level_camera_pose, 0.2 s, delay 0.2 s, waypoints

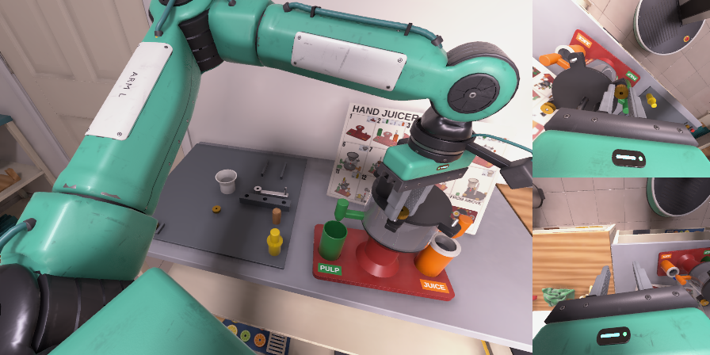R 603 204 81, 0 100 0, -99 0 11, 43. L 224 300 273, 0 100 0, -96 0 -28, 25. Base. Head 36 40. Camera 565, 0 64 76, 100 0 0
R651551270500600500401500511043 L556575318500600500404500472025 B500500500 E500500

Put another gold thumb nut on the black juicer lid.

L556576318500600500422500437016
